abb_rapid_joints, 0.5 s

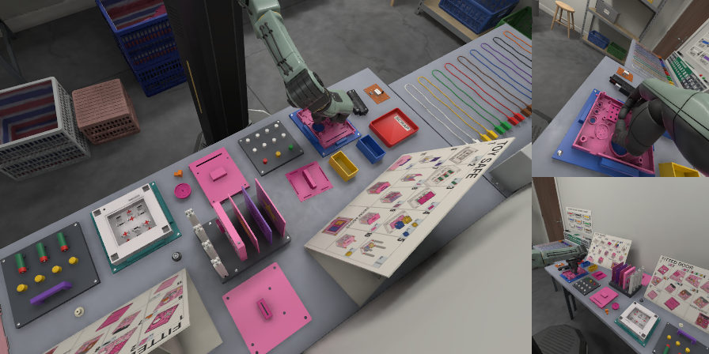R joints 32 -7 94 38 -94 -91, 385 -41 23, -7 7 -100, 47 88 3, 0, tips 22 45 129, 25 67 131, 8 54 77, -13 51 69. Torso joints 792. Base. Camera 573 -624 770, -26 37 -89, 80 60 1
MoveAbsJ [31.8,-6.9,94.5,38.2,-94.4,-91.2], vmax, fine, tool0;
g_MoveTo 0.0;
Set_thumb [21.9,44.8,128.7];
Set_index [24.6,66.6,131.1];
Set_middle [8.3,53.8,77.0];
Set_ring [-13.4,50.7,68.8];
Set_torso [792.4];
Set_base [0.0,0.0,0.0];

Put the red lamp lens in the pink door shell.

MoveAbsJ [31.8,-5.5,98.2,38.6,-98.5,-87.9], vmax, fine, tool0;
g_MoveTo 6.5;
Set_thumb [21.9,37.2,128.7];
Set_index [23.7,74.5,131.1];
Set_middle [8.3,52.0,89.2];
Set_ring [-13.3,48.4,78.7];
